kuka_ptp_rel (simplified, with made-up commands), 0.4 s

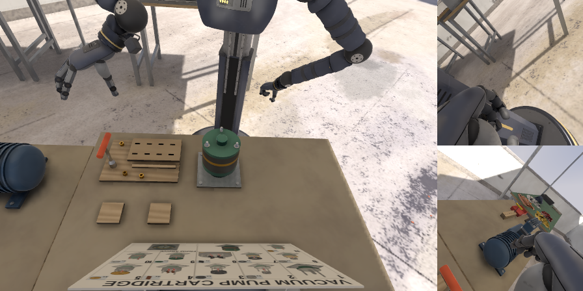R joints 103 40 -111 103 51 -95 114, 600 -275 1096, 14 -16 -98, 63 -75 21, 96, tips 15 -12 123, 21 106 124, 4 105 126, -12 105 122, -27 100 105. L joints -6 55 -99 101 29 -22 -68, -115 209 671, 0 0 -100, 71 70 0, 14, tips 17 -26 106, 17 -67 108, 6 -43 74, -10 -40 66, -22 -39 60. Torso joints 787. Base. Camera 1024 144 1490, -65 -11 -75, -23 97 6

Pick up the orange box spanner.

R: SET_little({little_x -0.1, little_y 1.4, little_z -0.6})
L: GRIP(56.7)
L: SET_thumb({thumb_x -0.1, thumb_y 30.4, thumb_z 17.9})
L: SET_index({index_x -2.3, index_y -33.8, index_z 17.0})
